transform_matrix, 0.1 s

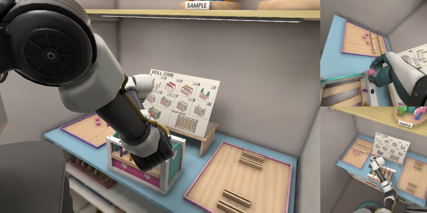R 511 -392 180, 0 0 -100, 100 7 0, 19, tips 14 29 124, 23 63 125, 7 63 125, -9 40 59, -21 39 54. Base. Camera -291 -217 601, 85 -33 -40, -35 -94 3
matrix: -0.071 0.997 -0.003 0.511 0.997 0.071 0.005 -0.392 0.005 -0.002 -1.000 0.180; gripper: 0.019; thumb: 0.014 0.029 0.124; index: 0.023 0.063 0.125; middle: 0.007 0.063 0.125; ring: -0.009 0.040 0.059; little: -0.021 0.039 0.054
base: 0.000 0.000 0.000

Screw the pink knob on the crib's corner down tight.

matrix: 0.405 0.914 0.000 0.511 0.914 -0.405 0.006 -0.391 0.006 -0.003 -1.000 0.179; gripper: 0.004; thumb: 0.016 0.041 0.121; index: 0.023 0.058 0.123; middle: 0.006 0.056 0.123; ring: -0.010 0.041 0.057; little: -0.020 0.039 0.052
